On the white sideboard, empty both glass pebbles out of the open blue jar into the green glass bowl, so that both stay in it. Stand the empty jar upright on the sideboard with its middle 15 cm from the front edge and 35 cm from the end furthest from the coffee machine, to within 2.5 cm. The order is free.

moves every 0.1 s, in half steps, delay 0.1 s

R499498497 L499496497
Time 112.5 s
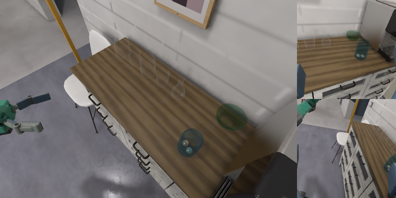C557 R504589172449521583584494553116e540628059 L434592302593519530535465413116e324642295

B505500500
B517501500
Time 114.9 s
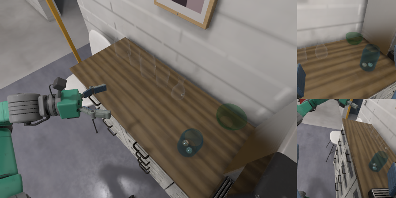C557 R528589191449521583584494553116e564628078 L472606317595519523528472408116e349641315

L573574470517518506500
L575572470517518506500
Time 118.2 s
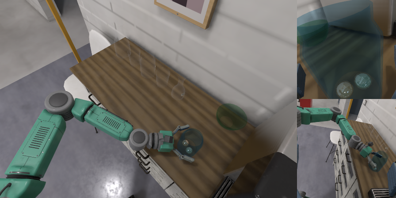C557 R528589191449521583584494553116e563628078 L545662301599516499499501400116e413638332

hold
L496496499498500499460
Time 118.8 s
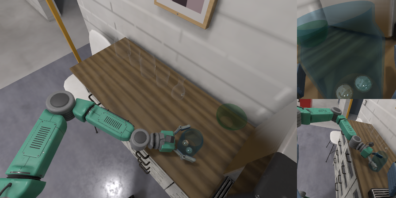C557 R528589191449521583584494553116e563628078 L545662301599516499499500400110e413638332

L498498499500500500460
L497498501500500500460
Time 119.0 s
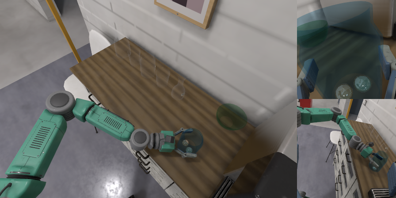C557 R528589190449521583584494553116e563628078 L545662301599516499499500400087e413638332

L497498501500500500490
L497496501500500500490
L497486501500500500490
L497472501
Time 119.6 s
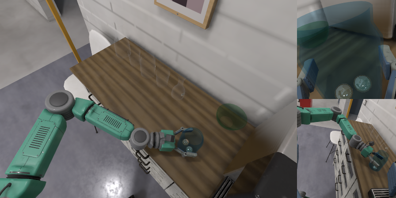C557 R528590191449521583584494553116e563628078 L545659301599516499499500400088e413636332

L497446497
L496462499
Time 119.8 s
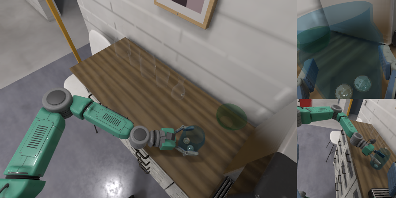C557 R528589191449521583584494553116e563628078 L545654301599516499499500400088e413632332

L498478499501500498500
hold
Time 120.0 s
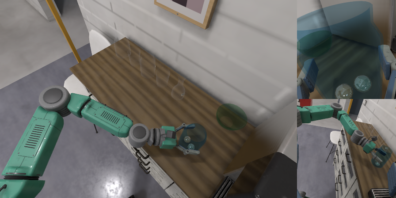C557 R528589191449521583584494553116e563628078 L545650301599516499499500400088e413629331

hold
hold
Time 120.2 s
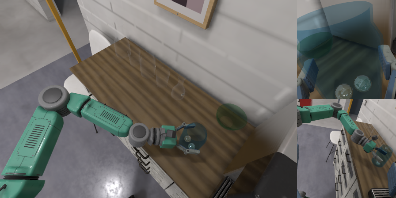C557 R528589191449521583584494553116e563628078 L545649301599516499499500400088e413629331

L499492510506498502500
L502490526511494506500
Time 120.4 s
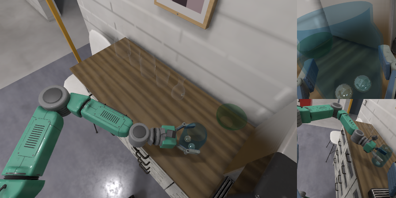C557 R528589191449521583584494553116e563628077 L545649301599516499499501400088e413629331

L509490541518492510500
L518492553523488512500
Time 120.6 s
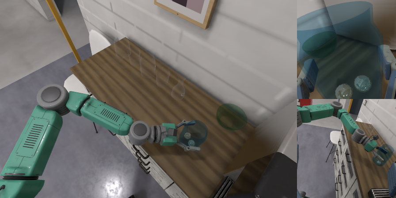C557 R528589191449521583584494553116e563628077 L546649305598518503502506400088e413626331

L523494556529486514500
L524496554532486517500e537452485
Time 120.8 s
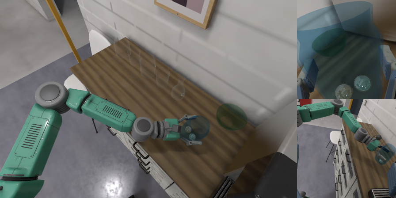C557 R528589191449521583584494553116e563628077 L549648313597523511507518402088e417619330

L523496550532484517500e544454481
L524496548532484517500
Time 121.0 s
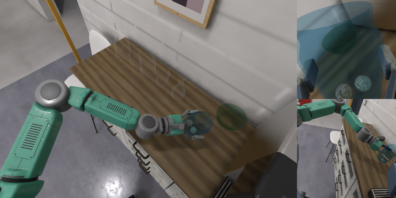C557 R528589191449521583584494553116e563628077 L551648317595527517509528404088e418616329

L525496544532484517500
L526498542532484517500
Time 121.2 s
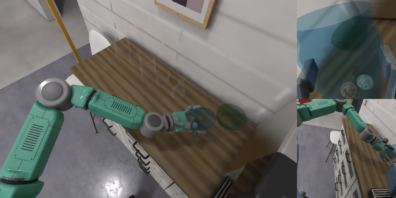C557 R528589191449521583584494553116e563628077 L554649322592530526513540409088e423611326

L524498542532486517500
L524498542532486517500
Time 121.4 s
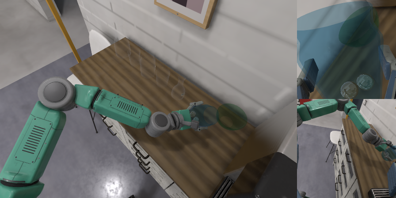C557 R528589191449521583584494553116e563628077 L558649328587532537515554417088e431605322

L524498542533484515500
L524498542533484515500
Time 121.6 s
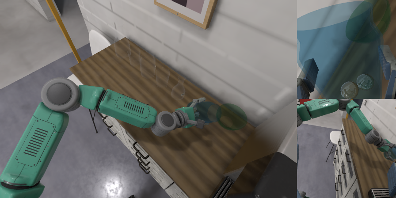C557 R528589191449521583584494553116e563628077 L560649332584533543515562423088e434603320

L526498542530484516500
L527498545530486516500
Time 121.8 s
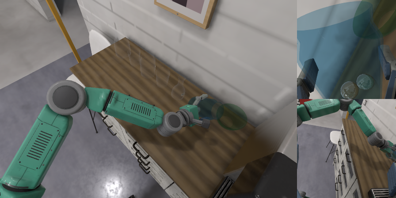C557 R528589191449521583584494553116e563628077 L564650337579532552516572432088e440601317

L529500546532486517500
L530502548533484515500
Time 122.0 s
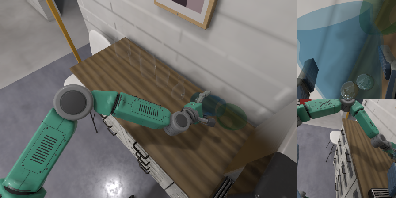C557 R528589190449521583584494553116e563628077 L567650342575530559514580442088e446600313

L530500548531486515500
L531500546527488513500
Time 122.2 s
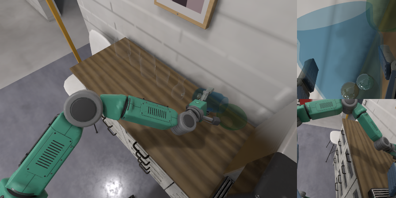C557 R528590190449521583584494553116e563628077 L572650348568526569512589455088e456602307

L523500537520490511500
L516500527515494507500
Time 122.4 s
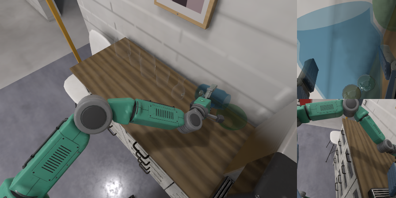C557 R528590190449521583584494553116e563628077 L575650352565523572510592462088e459604305

L506498515
L499498504502498501500
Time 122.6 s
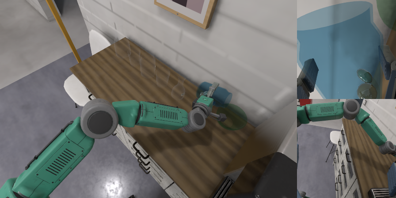C557 R529590190449521583584494553116e563628077 L577651354563521574508594466088e463606303

hold
hold
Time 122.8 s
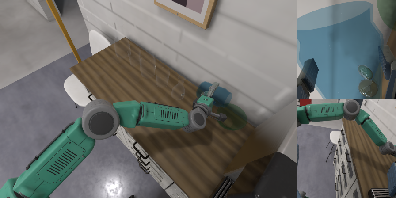C557 R528589190449521583584494553116e563628077 L577651354563521575509594466088e464607302

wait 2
L496496501
L493496502
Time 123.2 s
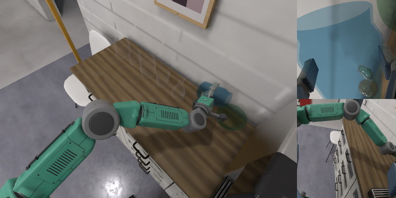C557 R528589190449521583584494553116e563628077 L577651354563521575509594466088e464607302

hold
hold
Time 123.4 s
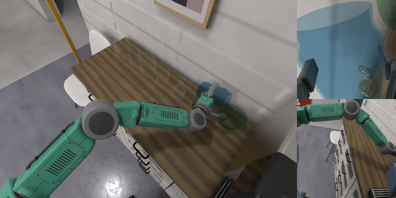C557 R528589190449521583584494553116e563628077 L576651355563521575509594466088e464607303

hold
L499494497505500504500
L499492497509500509500
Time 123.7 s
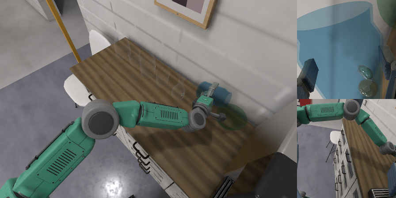C557 R528589190449521583584494553116e563628077 L576651355563521575508594466088e464607302

L499488496515500513500
L502484494518500516500
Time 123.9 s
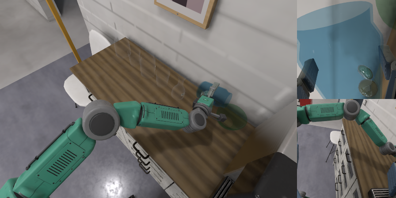C557 R528590190449521583584494553116e563628077 L577651355562521576506595469088e464607302

L505484491522500522500
L506482489523500525500
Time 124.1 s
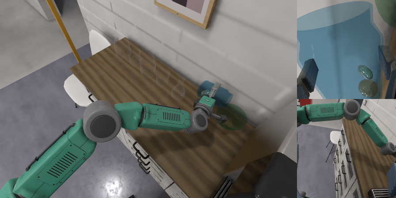C557 R528589190449521583584494553116e563628077 L577650354561520577500597476088e466606300

L506484489523500525500
L506484489522500522500
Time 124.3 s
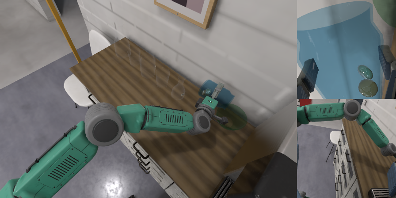C557 R528590190449521583584494553116e563628077 L578648353559518578491598484088e468605297

L505488491521500520500
L506488489521500520500
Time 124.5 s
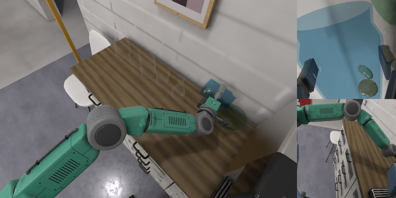C557 R528590190449521583584494553116e563628077 L579647352558517580482598493088e470605294

L505490491519500519500
L506490489520500517500
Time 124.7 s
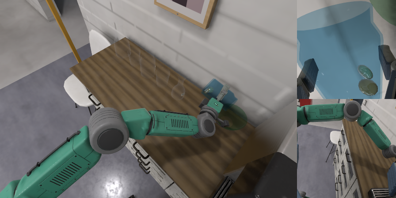C557 R528590190449521583584494553116e563628077 L581646350557514581473596502088e473605291

L506488489520500517500
L506488489519500519500
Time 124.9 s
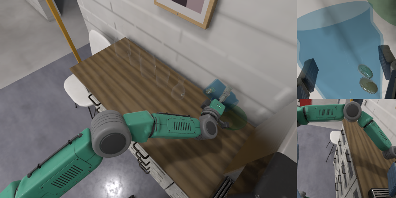C557 R528590190449521583584494553116e563628077 L581646350556512582469595507088e473606290

L506486489519500519500
L506484487518500516500
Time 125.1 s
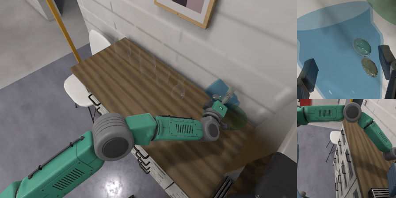C557 R528590190449521583584494553116e563628077 L583645349555510583462591514088e475606288

L506482487518500516500
L506480487519500519500
